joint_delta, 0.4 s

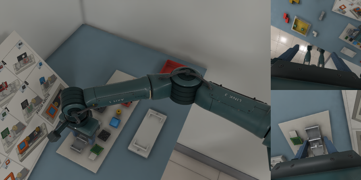R joints 81 28 -81 56 -99 89 -49, 607 -241 19, 1 0 -100, 97 -25 1, 53. L joints 135 11 -119 61 -44 97 -139, 507 89 329, 0 0 -100, 0 -100 0, 110. Torso joints 380. Base. Camera 393 62 739, 10 -59 -80, -98 -22 4

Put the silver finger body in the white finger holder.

R500500500500500500500476 B500500500
